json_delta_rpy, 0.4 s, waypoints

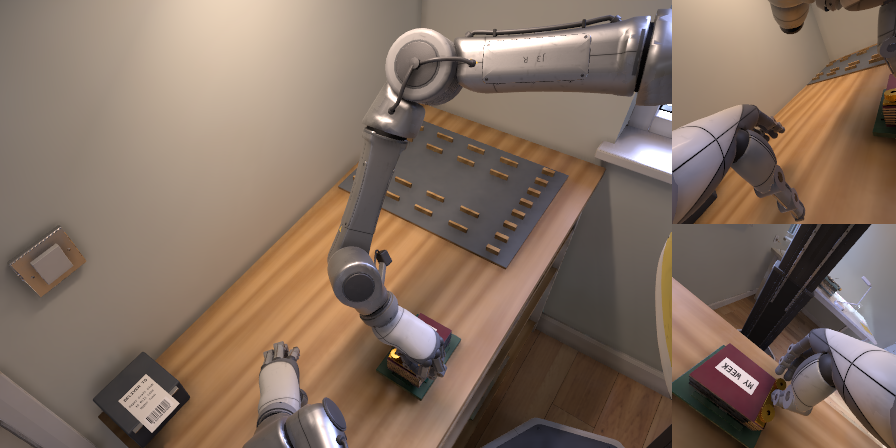R 418 -10 86, 1 1 -100, -97 22 0, 22, tips 15 31 134, 26 70 135, 7 70 135, -11 44 71. L 611 87 66, 5 -33 -94, -53 79 -31, 104, tips 9 10 133, 25 -112 135, 6 -113 135, -11 -113 131. Base. Camera 342 417 956, 28 -60 -75, -94 -33 -9

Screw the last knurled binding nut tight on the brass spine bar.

{"right": {"position": {"x": -0.5, "y": 3.3, "z": 0.5}, "rotation": {"roll": -0.8, "pitch": 0.1, "yaw": 47.9}, "thumb": {"thumb_x": 0.1, "thumb_y": -0.2, "thumb_z": 0.0}, "ring": {"ring_x": 0.0, "ring_y": 0.0, "ring_z": 0.1}}, "left": {"position": {"x": -0.2, "y": 0.5, "z": 0.2}}, "base": {"forward": 0.0, "left": 0.1, "turn_left": 0.0}}
